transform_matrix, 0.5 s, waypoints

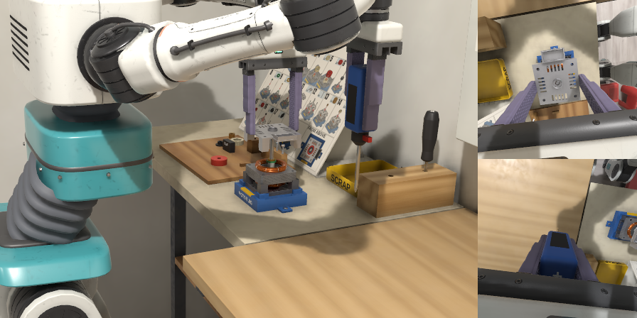R 438 -273 244, 0 0 -100, 1 100 0, 42. L 420 10 158, -1 -8 -100, -100 1 1, 86. Base. Camera -267 -1302 575, 40 86 -31, 91 -42 2
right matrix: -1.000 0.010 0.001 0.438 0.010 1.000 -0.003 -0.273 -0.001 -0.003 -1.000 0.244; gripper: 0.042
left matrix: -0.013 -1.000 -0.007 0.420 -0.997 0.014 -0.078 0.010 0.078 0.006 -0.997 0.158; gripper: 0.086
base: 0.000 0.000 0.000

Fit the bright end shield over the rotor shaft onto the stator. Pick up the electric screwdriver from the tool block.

right matrix: -1.000 0.010 0.001 0.438 0.010 1.000 -0.003 -0.272 -0.001 -0.003 -1.000 0.245; gripper: 0.028
left matrix: -0.014 -1.000 -0.007 0.419 -0.997 0.015 -0.076 0.010 0.076 0.005 -0.997 0.110; gripper: 0.076
